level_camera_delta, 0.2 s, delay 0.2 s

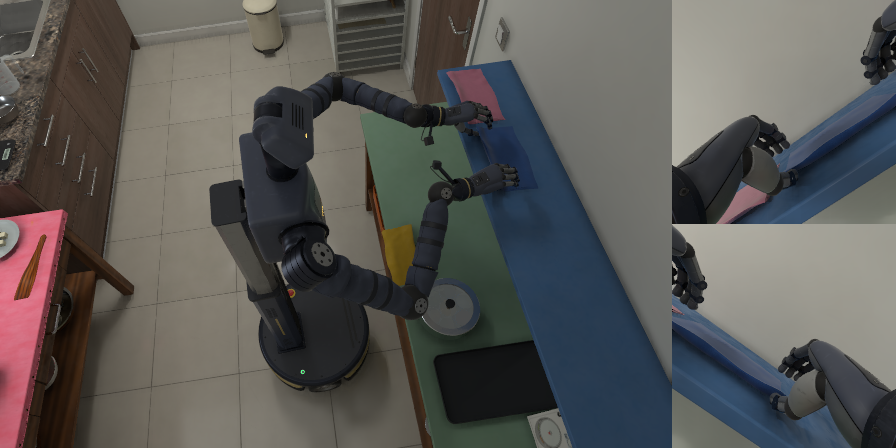R 430 1126 790, 70 68 23, 65 -73 20, 33, tips 15 23 124, 21 71 125, 4 71 125, -12 71 122, -27 73 109. L 400 1126 991, 73 68 -1, -68 73 0, 33, tips 15 -23 125, 21 -71 125, 4 -71 125, -12 -71 121, -28 -73 109. Base. Camera 2378, -5 86 50, 100 6 0

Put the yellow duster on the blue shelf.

R495499498500500500501t500500500i500501500m501499500r500499500l500500500 L495499499500500500499t500501500i500500500m500500500r500500500l500500500 B500500500
